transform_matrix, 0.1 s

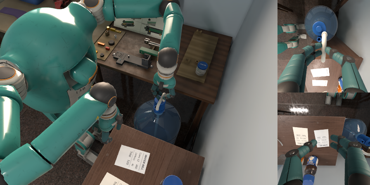R 385 -153 272, 0 0 -100, -16 99 0, 35, tips 0 -27 145, 12 25 147, -12 25 147. L 465 113 215, 1 0 -100, 100 3 1, 6, tips 0 12 145, 12 -11 146, -12 -11 146. Base. Camera 620 -383 963, -28 51 -82, 88 48 0
right matrix: -0.988 -0.157 0.003 0.385 -0.157 0.988 0.003 -0.153 -0.003 0.002 -1.000 0.272; gripper: 0.035; thumb: 0.000 -0.027 0.145; index: 0.012 0.025 0.147; middle: -0.012 0.025 0.147
left matrix: -0.027 1.000 0.010 0.465 1.000 0.027 -0.001 0.113 -0.001 0.010 -1.000 0.215; gripper: 0.006; thumb: 0.000 0.012 0.145; index: 0.012 -0.011 0.146; middle: -0.012 -0.011 0.146
base: 0.000 0.000 0.000

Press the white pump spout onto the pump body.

right index: 0.012 0.026 0.147; middle: -0.012 0.026 0.147
left matrix: -0.029 1.000 0.010 0.466 1.000 0.029 -0.003 0.113 -0.003 0.010 -1.000 0.215; gripper: 0.000; thumb: 0.000 -0.012 0.132; index: 0.012 0.008 0.137; middle: -0.012 0.007 0.137
